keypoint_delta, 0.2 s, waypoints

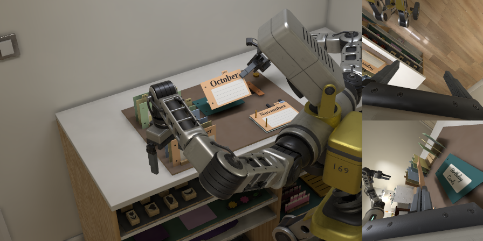R 181 1038 1703, -73 29 -62, -23 75 62, 1. L -82 927 1103, 0 100 0, -60 0 -80, 110. Base. Camera 1172, -3 59 81, 100 5 0

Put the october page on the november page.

R538515493503492496506488487 L500500500 B500500500
